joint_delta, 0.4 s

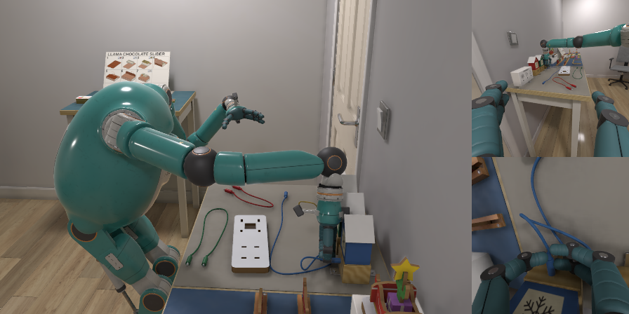R joints 91 68 -56 52 -115 97 103, 607 -543 26, -4 -34 -94, 17 92 -34, 4, tips 0 -12 129, 12 7 130, -12 11 130. L joints 30 28 31 126 -71 84 -137, 404 185 147, 25 -97 -7, -96 -24 -13, 126, tips 0 75 145, 12 -74 147, -12 -74 147. Torso joints 399. Base. Camera 430 -1385 623, -3 93 -37, 100 3 -2

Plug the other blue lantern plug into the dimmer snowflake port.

R499501500502500500501512t500495500i500509500m500506500
